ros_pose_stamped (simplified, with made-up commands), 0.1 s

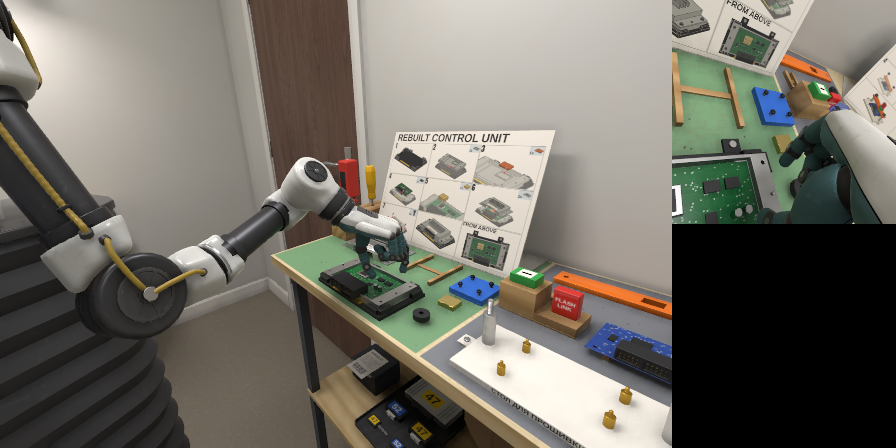R 430 -446 67, 3 -16 -99, 48 -87 16, 28, tips 15 16 125, 15 74 126, 6 43 74, -10 40 66, -21 39 59. Base. Camera -78 -693 356, 78 54 -32, 55 -83 -9
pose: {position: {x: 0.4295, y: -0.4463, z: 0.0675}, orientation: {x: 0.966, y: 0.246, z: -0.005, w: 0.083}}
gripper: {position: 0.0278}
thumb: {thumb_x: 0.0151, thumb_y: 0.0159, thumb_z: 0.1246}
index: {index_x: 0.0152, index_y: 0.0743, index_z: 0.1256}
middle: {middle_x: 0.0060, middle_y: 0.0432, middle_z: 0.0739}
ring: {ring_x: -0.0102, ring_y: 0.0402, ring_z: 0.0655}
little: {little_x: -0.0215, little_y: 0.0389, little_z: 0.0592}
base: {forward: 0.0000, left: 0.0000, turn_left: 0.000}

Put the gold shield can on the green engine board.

pose: {position: {x: 0.4345, y: -0.4663, z: 0.0668}, orientation: {x: 0.983, y: 0.166, z: 0.033, w: 0.073}}
gripper: {position: 0.0281}
thumb: {thumb_x: 0.0149, thumb_y: 0.0171, thumb_z: 0.1248}
index: {index_x: 0.0150, index_y: 0.0765, index_z: 0.1248}
middle: {middle_x: 0.0060, middle_y: 0.0442, middle_z: 0.0742}
ring: {ring_x: -0.0103, ring_y: 0.0402, ring_z: 0.0655}
little: {little_x: -0.0206, little_y: 0.0387, little_z: 0.0594}
